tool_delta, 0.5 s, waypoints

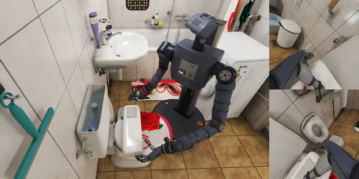R -17 941 897, -54 49 -68, -53 43 73, 96, tips 15 -12 123, 21 104 125, 4 107 126, -13 107 122, -28 104 102. L 51 954 476, -77 33 55, 50 -24 83, 96, tips 15 12 123, 21 -106 124, 4 -106 125, -13 -107 122, -28 -104 102. Camera 1507, 0 67 74, 100 -1 0

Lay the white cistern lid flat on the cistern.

R464504533504500500500t500500500i500501499m500500500r500500499l500500499 L458505525
